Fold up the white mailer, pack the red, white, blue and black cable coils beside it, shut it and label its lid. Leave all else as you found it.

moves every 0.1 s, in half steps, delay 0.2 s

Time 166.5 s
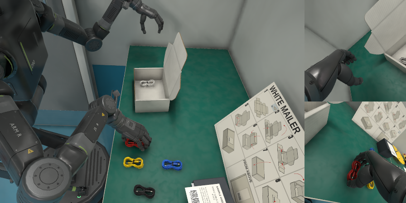C545 R493677370500600500599500487072t515504625i521591626m504591625r487586621l473584611e449613298 L508628507517599498402517511062t515492625i521415625m504415625r487414621l472412609e427643505

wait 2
R500474500e506484500
R499442504e508472497
R503404525501496499500e521462507
R503384551500492500500e540462528
R508386588500488500500e565468562
R511406616500488500500e579476593
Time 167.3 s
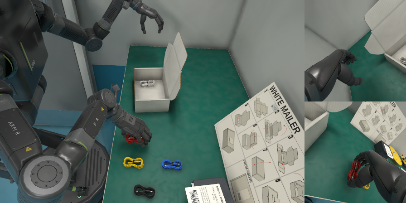C545 R494668371500600500599500487071t515504625i521591625m504591625r487586621l473584611e451609298 L508628507517599498402517511062t515492625i521415625m504415625r487414621l472412609e427643505

R515432637500486500500e582486619
R515452646500486500500e573492630
R514474650500486500500e562494639
R514488650500486500500e548498639
R517502650500488500500e532502640
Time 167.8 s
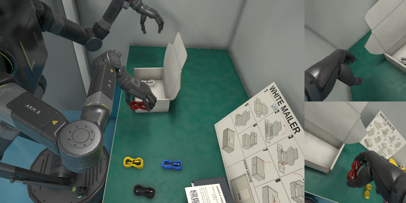C545 R497648399500600500600500498071t515504625i521591625m504591625r487586621l473584610e468603320 L508628507517599498402517511062t515492625i521415625m504415625r487414621l472412609e427643505

R518518649501490499500e518512640
R520540641501494499500e506518636
R518562629e493528626
R518586598e484540598
R515600561e479550564
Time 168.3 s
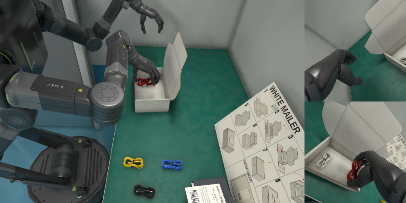C545 R502650435499600499600501507071t515504625i521591625m504591625r487586621l473585610e476604354 L508628507517599498402517511062t515492625i521415625m504415625r487414621l472412609e427643505

R508594525e482548533
R503574506e484538513
R501558496e489530503
R500544494
R499526496
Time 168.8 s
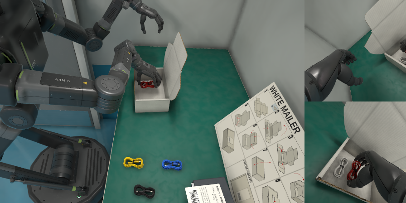C545 R505670451500600499600501507071t515504625i521591625m504591625r487586621l473585610e472614369 L508628507517599498402517511062t515492625i521415625m504415625r487414621l472412609e427643505

hold
R499500499
hold
Rt499510500i500494500m501494499
R499498499t499505500i500497500m501497500l500502500
R499496499t501500500i500501500m500500501l500499500
Rt500499500m499501500r500501500l500501500
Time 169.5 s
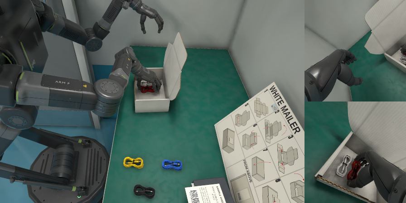C545 R505676450500600500600500507071t515504625i521591625m504591625r487586621l473585610e471617370 L508628507517599498402517511062t515492625i521415625m504415625r487414621l472412609e427643505

R499494499t501499500i500502500m499502500r500502500
R500492497t500498500i500502500m500503500r500503500l500503499
R500492497t500497500i500503500m500503500r500504500l500503499
R497476497t500492500i500507500m500507500r500512500l499510496
R497450497m500506500l499510496
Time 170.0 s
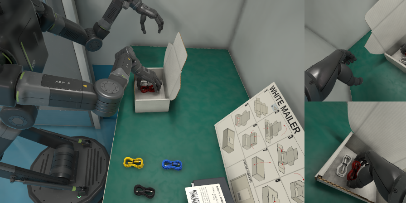C545 R505676450500600500600500507076t515502624i521593625m503593625r487588621l473587610e471617370 L508628507517599498402517511062t515492625i521415625m504415625r487414621l472412609e427643505

R500418483t500495500r500509500l499509497
R500396455l500503499e523448455
R503396418l500502499e524444419
R507412385e517452390
R516438363l500502499e504470368
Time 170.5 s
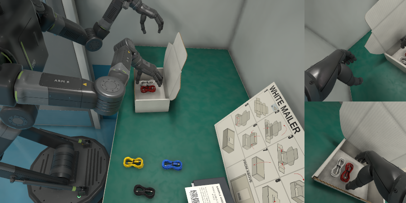C545 R505663447500600500600500507091t515494624i521600625m503600626r487600622l472599605e474611365 L508628507517599498402517511062t515492625i521415625m504415625r487414621l472412609e427643505

R519458352e492478361
R523472347500504500500e478484359
R524482346500506500500e465486363
R526492347499506501500e453488368
R527502349499506501500e445490377
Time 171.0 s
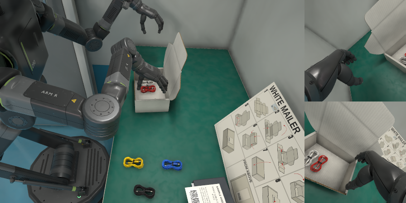C545 R509648416501600500600499506091t515494624i521600625m503600626r487601622l473599605e474603334 L508628507517599498402517511062t515492625i521415625m504415625r487414621l472412609e427643505

R530510349500506500500e436494385
R534518350500506500500e431496397
R537528353500508500500e429498409
R540538359500508500500e434498425
R544556369500506500500
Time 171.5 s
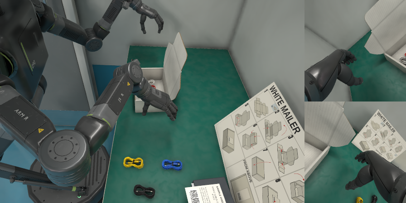C545 R516649379500600500600500501091t515494624i521600625m503600626r487601622l473599605e460601305 L508628507517599498402517511062t515492625i521415625m504415625r487414621l472412609e427643505

R552574383500506500500
R550580411
R541572448499504499500
R525548480
R510522499
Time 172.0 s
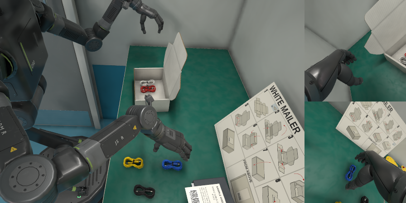C545 R527664349499600501600501496091t515494624i521600625m503600626r487601622l473599605e448603293 L508628507517599498402517511062t515492625i521415625m504415625r487414621l472412609e427643505

R500504500
hold
hold
R492516503500504500500
R486532503500508500500
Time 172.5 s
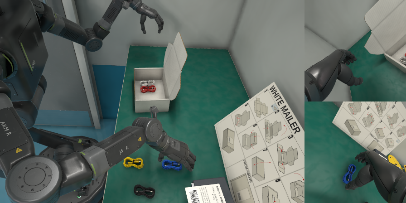C545 R531670346500600500600500495091t515494624i521600625m503600626r487601622l473599605e449606294 L508628507517599498402517511062t515492625i521415625m504415625r487414621l472412609e427643505

R486530503500508500500
R493512501
hold
hold
hold
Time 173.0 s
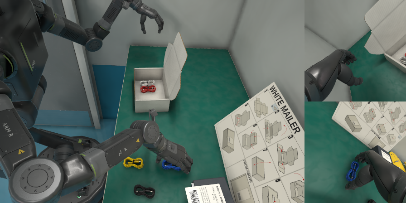C545 R529675346500600500600500491091t515494624i521600625m503600626r487601622l473599605e448608295 L508628507517599498402517511062t515492625i521415625m504415625r487414621l472412609e427643505

R497506500t500506500i500494500m501495500r500495500l500495502
R497512500t500511500i500489500m501490500r500489500l500491504
R497510500t500511500i500488500m500489500r500488500l500489504
R500502500t500511500i500489500m500489500r500488500l499495502
Rt500502500i500499500m500500499r500495500l500497500
Rt500506500i500498500m500501499
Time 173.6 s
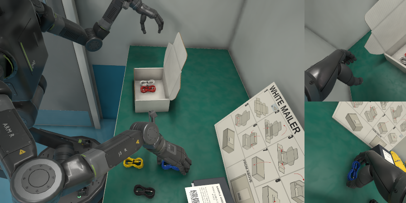C545 R529677346500600500600500491072t515503625i521590625m504591626r487591622l473590609e449609295 L508628507517599498402517511062t515492625i521415625m504415625r487414621l472412609e427643505

Rt500511500i500496500m500500499
Rm500498500
Rt501512500i499492500m500495500r500498500l500499500
Ri499491500r500497500l500498500
hold
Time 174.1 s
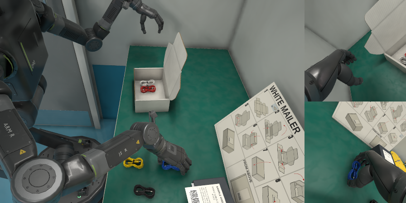C545 R529677346500600500600500491069t515506624i521589625m504590625r487586622l473587609e449609295 L508628507517599498402517511062t515492625i521415625m504415625r487414621l472412609e427643505

hold
R497472500
R493442504e499472490
R476404524500498500500
R455390548500496500500
R446394582500492500500
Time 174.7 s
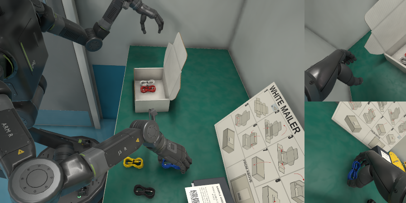C545 R529673346500600500600500491068t515506624i521589625m504589625r487583622l473585609e448607294 L508628507517599498402517511062t515492625i521415625m504415625r487414621l472412609e427643505

R448412609500490500500
R452434633500490503500e558488555
R456450643499490501500e571490576
R460468647500490500500e572496589
R462478651500490500500e572504603
